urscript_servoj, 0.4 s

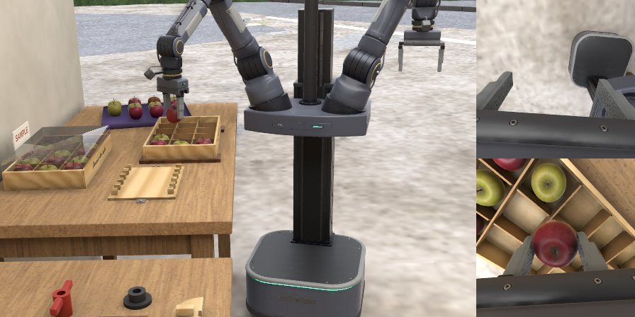R joints 6 25 -16 91 -14 58 16, 461 -381 116, 0 0 -100, -49 -87 0, 53. L joints -17 -20 -31 110 -30 84 -11, 253 400 251, 0 0 -100, 0 -100 0, 110. Torso joints 522. Base. Camera 2260 348 578, -91 -26 -31, -27 96 -3
servoj([0.1023, 0.4401, -0.2823, 1.5959, -0.2495, 1.0124, 0.2769]) # right
rq_move(131) # right
servoj([-0.2912, -0.3557, -0.5407, 1.9202, -0.5259, 1.4602, -0.1876]) # left
rq_move(0) # left
set_torso([0.522])
set_base([0.000, 0.000, 0.0000])

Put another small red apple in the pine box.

servoj([0.0406, 0.5815, -0.2661, 1.5339, -0.2382, 0.9638, 0.3980]) # right
rq_move(145) # right
servoj([-0.2910, -0.3566, -0.5408, 1.9205, -0.5259, 1.4606, -0.1881]) # left
